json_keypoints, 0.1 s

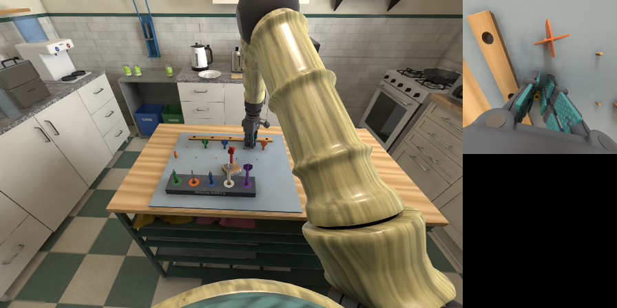R 812 -424 29, -1 1 -100, -57 82 1, 13. Base. Head -23 41. Camera 128 -33 635, 70 -29 -66, -38 -92 0
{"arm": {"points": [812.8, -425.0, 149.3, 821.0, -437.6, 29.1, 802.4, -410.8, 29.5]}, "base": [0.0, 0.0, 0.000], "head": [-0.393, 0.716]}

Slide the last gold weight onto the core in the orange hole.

{"arm": {"points": [812.4, -424.1, 161.8, 817.2, -431.8, 41.7, 805.6, -414.9, 41.9]}}
